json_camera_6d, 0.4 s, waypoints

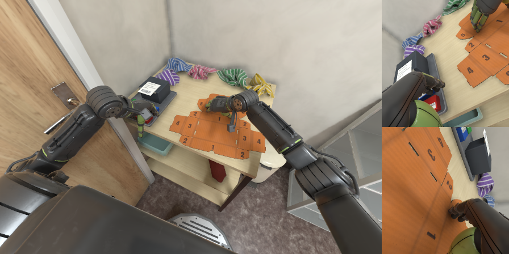R 140 -63 715, 26 23 94, -90 -30 33, 96, tips 15 -12 123, 16 110 122, 4 106 125, -13 107 122, -28 104 102. L -166 -13 581, 0 63 78, -35 73 -59, 96, tips 15 12 123, 21 -106 124, 4 -106 125, -13 -107 122, -28 -104 102. Base. Camera 1335, 0 -62 -78
{"right": {"position": [0.140, -0.063, 0.715], "rotation": [-0.358, 0.926, -0.123, -0.896, -0.303, 0.326], "gripper": 0.096, "thumb": [0.015, -0.012, 0.123], "index": [0.016, 0.110, 0.122], "middle": [0.004, 0.106, 0.125], "ring": [-0.013, 0.107, 0.122], "little": [-0.028, 0.104, 0.102]}, "left": {"position": [-0.166, -0.013, 0.581], "rotation": [0.938, 0.270, -0.217, -0.346, 0.731, -0.588], "gripper": 0.096, "thumb": [0.015, 0.012, 0.123], "index": [0.021, -0.106, 0.124], "middle": [0.004, -0.106, 0.125], "ring": [-0.013, -0.107, 0.122], "little": [-0.028, -0.104, 0.102]}, "base": [0.000, 0.000, 0.000]}

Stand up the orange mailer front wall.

{"right": {"position": [0.136, -0.048, 0.692], "rotation": [-0.429, 0.816, -0.388, -0.893, -0.317, 0.320], "gripper": 0.096, "thumb": [0.015, -0.012, 0.123], "index": [0.023, 0.101, 0.126], "middle": [0.004, 0.106, 0.125], "ring": [-0.013, 0.107, 0.122], "little": [-0.028, 0.104, 0.102]}, "left": {"position": [-0.166, -0.013, 0.582], "rotation": [0.938, 0.269, -0.217, -0.346, 0.730, -0.589], "gripper": 0.096, "thumb": [0.015, 0.012, 0.123], "index": [0.021, -0.106, 0.124], "middle": [0.004, -0.106, 0.125], "ring": [-0.013, -0.107, 0.122], "little": [-0.028, -0.104, 0.102]}, "base": [0.000, 0.000, 0.000]}
